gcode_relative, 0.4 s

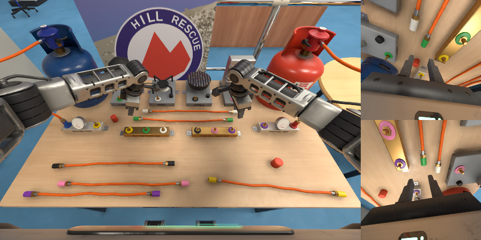R 510 -246 832, 3 -27 -96, 99 12 -1, 37. L 529 216 827, 5 35 -93, -99 -12 -10, 37. Base. Head 0 54. Camera 113 0 1323, 58 0 -81, 0 -100 0

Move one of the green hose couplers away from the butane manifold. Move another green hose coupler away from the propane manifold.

T1 G91 G1 X10.5 Y13.6 Z-30.3 A4.6 B0.4 C-5.0 S37.1
T2 G91 G1 X3.2 Y-11.4 Z-24.5 A0.5 B4.5 C-7.0 S36.9
